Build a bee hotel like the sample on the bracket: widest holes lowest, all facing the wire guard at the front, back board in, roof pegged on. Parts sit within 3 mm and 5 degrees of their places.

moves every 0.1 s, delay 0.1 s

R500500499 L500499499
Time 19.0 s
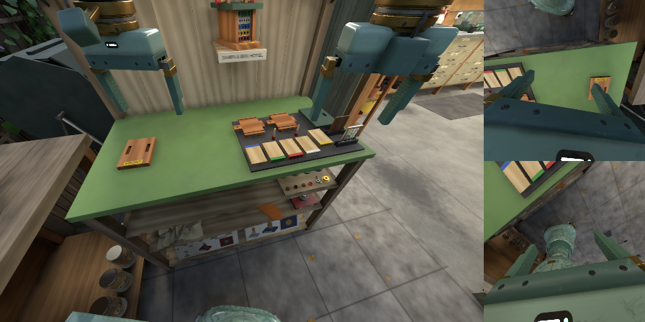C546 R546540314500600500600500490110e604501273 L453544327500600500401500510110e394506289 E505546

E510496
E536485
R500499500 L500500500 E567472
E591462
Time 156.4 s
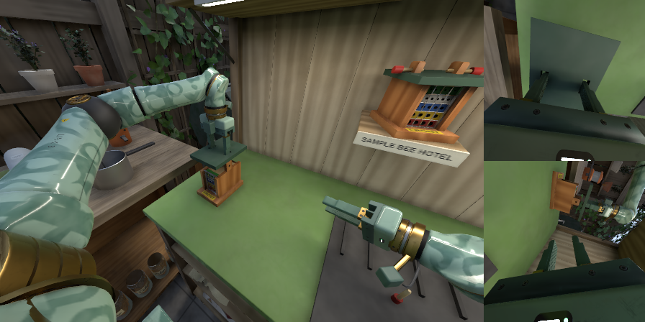C535 R548579321437520575454412486030e622552217 L479578375500600499579500439060e421531333 E534534

R459502532496504515500
R459502532497503514500
R459501532497503513500
R459502532497503512500 L500499499
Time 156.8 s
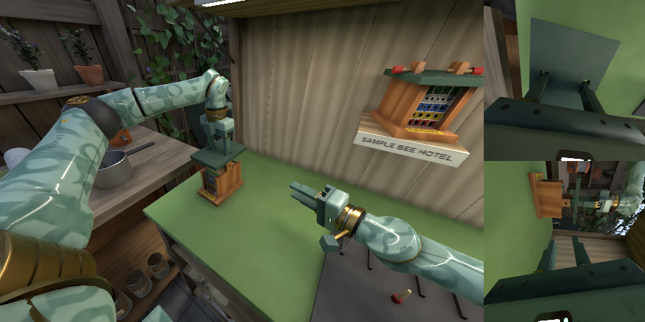C535 R531580335437511577475404493030e613560234 L480578375500600500579500439060e421531333 E534534

R459502532498502511500
R459502531498502510500
R459502531498502509500
R459502531498501508500
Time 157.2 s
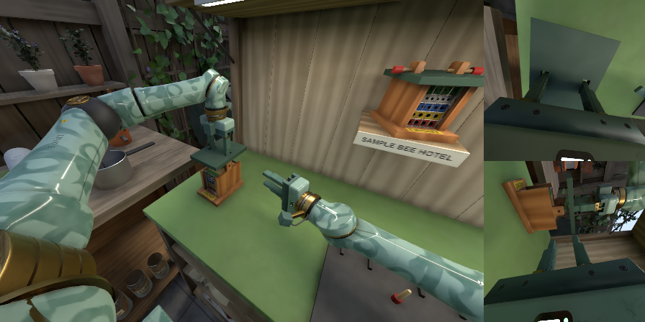C535 R514581348438504578491400498030e597570248 L480578375500600500579500439060e421531333 E534534

R463502528499501506500
R469502523499501504500
R478502516
R486501510500501501500
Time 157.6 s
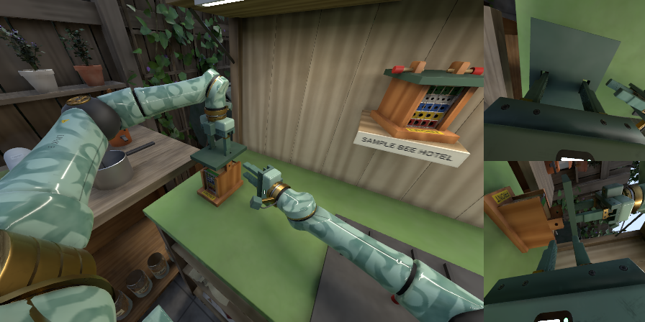C535 R500582359438501579499400500030e579577257 L480578375500600500579500439060e421531333 E534534

R493500505
hold
hold
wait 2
L500503499
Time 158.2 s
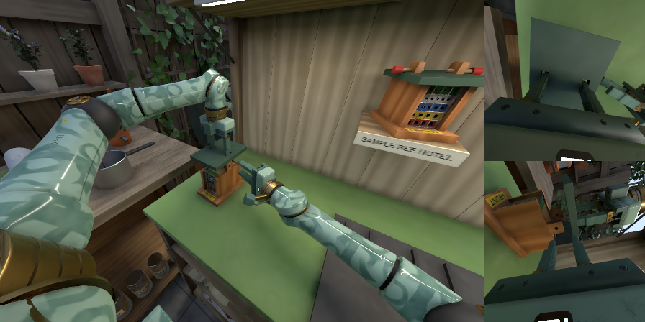C535 R497582362439500579500400500030e574578259 L480578375500600500579500439060e421531333 E534534

L500508499500501501500
L500509499
L500506499
L500503499
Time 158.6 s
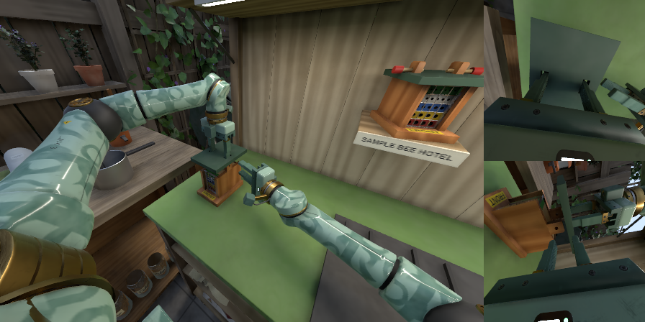C535 R497582362439500579500400500030e574578259 L480581375499600500579501439060e421532333 E534534

hold
hold
hold
R496499502 L499500499
